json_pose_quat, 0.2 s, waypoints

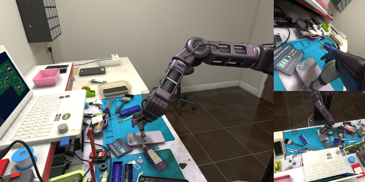R 602 -200 809, 3 -1 -100, 26 -96 2, 59, tips 13 -9 104, 13 88 104, 5 37 62, -8 34 56, -17 33 50. Camera 718 367 1281, -18 -88 -44, -98 21 -3
{"arm": {"position": [0.602, -0.200, 0.809], "rotation": [0.008, 0.991, 0.134, 0.014], "gripper": 0.059, "thumb": [0.013, -0.009, 0.104], "index": [0.013, 0.088, 0.104], "middle": [0.005, 0.037, 0.062], "ring": [-0.008, 0.034, 0.056], "little": [-0.017, 0.033, 0.050]}}

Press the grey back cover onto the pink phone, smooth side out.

{"arm": {"position": [0.612, -0.200, 0.804], "rotation": [0.009, 0.998, 0.055, 0.022], "index": [0.013, 0.089, 0.104], "ring": [-0.009, 0.034, 0.056], "little": [-0.017, 0.032, 0.049]}}
